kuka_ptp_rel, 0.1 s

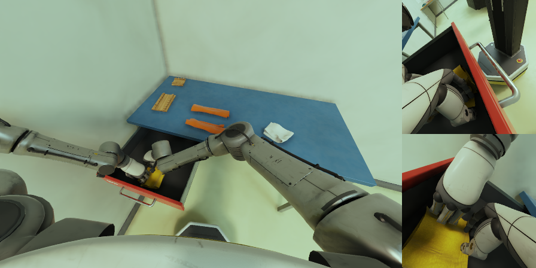R joints 71 -7 -106 72 45 -35 49, 450 309 24, -3 -8 -100, 31 95 -8, 23, tips 15 31 135, 25 70 135, 7 71 135, -11 71 131. L joints 61 79 -118 122 69 -21 -36, 372 380 25, 1 26 -97, 7 96 26, 24, tips 15 -31 134, 25 -71 135, 6 -71 135, -11 -71 131. Torso joints 793. Base. Head 6 50. Camera 131 12 739, 64 7 -77, 11 -99 0

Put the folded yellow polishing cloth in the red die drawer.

R: PTP_REL {A1 -0.83, A2 0.04, A3 1.05, A4 -0.24, A5 -0.15, A6 -0.90, A7 -0.65}
R: GRIP(24.5)
L: PTP_REL {A1 0.05, A2 0.06, A3 -0.01, A4 0.07, A5 0.02, A6 -0.03, A7 -0.01}
L: GRIP(25.4)
L: SET_index({index_x 0.0, index_y 0.1, index_z 1.0})
